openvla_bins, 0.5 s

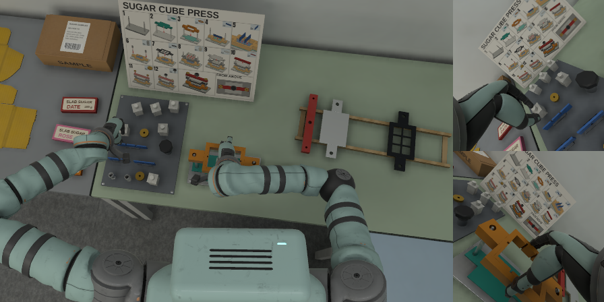R -8 23 1147, -5 28 96, 12 -95 28, 80, tips 12 -7 104, 17 86 105, 3 85 105. L -305 -43 1179, 0 30 95, -12 95 -29, 6, tips 13 -26 104, 13 -53 105, 5 -36 62. Base. Camera 1234, 0 -29 -96

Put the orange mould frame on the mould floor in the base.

128 130 134 128 128 128 206 128 128 128 128 128 128 128 128 128 128 128 128 128 128 128 21 128 128 128 128 128 128 128 128 128 128 128 128
